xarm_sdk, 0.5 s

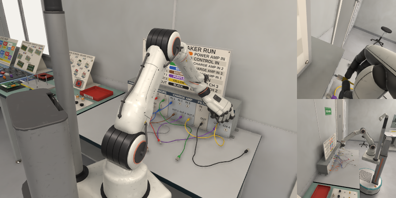R 721 115 117, 30 6 -95, 32 -95 4, 0, tips 25 53 154, 26 80 156, 9 64 89, -15 61 79, -32 60 72. Base. Camera -214 -496 705, 54 74 -41, 82 -58 3
arm.set_servo_cartesian([721.4, 114.7, 116.8, 177.7, -17.4, 19.2])
arm.set_gripper_position(0)
arm.move_thumb(24.9, 53.4, 154.1)
arm.move_index(25.8, 80.5, 156.3)
arm.move_middle(9.3, 64.3, 89.2)
arm.move_ring(-14.9, 61.5, 78.9)
arm.move_little(-32.1, 59.6, 72.0)
base.move(0.0, 0.0, 0.0)

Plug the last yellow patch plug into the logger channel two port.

arm.set_servo_cartesian([725.3, 116.3, 117.7, 177.7, -17.7, 19.4])
arm.move_thumb(26.2, 65.8, 148.7)
arm.move_index(28.8, 67.1, 148.9)
arm.move_middle(9.3, 64.3, 88.2)
arm.move_ring(-14.4, 61.1, 78.8)
arm.move_little(-30.8, 59.4, 71.7)
base.move(0.1, 0.1, 0.0)
